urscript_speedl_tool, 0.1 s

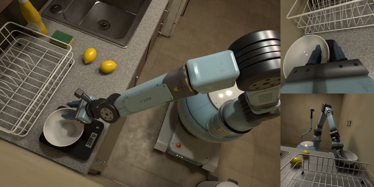R -204 751 244, -81 57 12, 20 9 97, 42. Camera 1734, 10 91 41, 99 -11 0

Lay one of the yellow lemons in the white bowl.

speedl(in_tool([0.054, 0.002, -0.118, -0.12, -0.02, -0.02]), a=5)
rq_move(141)
